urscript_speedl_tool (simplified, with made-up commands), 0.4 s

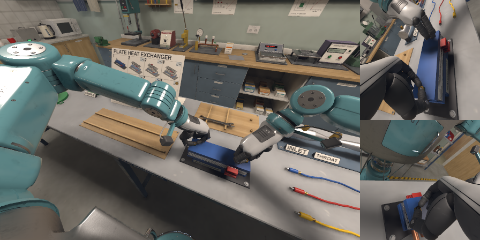R 205 361 186, 1 100 0, -96 1 -29, 2, tips 18 34 106, 18 58 108, 6 44 70. L 53 362 250, -1 100 0, -97 -1 -26, 2, tips 17 -34 106, 18 -58 108, 6 -44 69. Base. Head 22 44. Camera 438, 0 69 72, 100 0 0

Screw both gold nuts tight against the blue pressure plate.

right: speedl(in_tool([-0.001, -0.002, 0.000, -0.01, -0.01, 1.44]), a=5)
right: rq_move(254)
right: set_thumb([0.000, 0.000, 0.000])
right: set_index([0.000, 0.000, 0.000])
right: set_middle([0.000, 0.000, -0.009])
left: speedl(in_tool([0.003, -0.004, -0.003, 0.02, -0.01, 1.44]), a=5)
left: rq_move(253)
left: set_thumb([0.000, 0.000, 0.000])
left: set_index([0.000, 0.000, 0.000])
left: set_middle([0.000, 0.000, -0.011])
set_base([0.000, 0.000, 0.000])
set_head([0.00, 0.00])
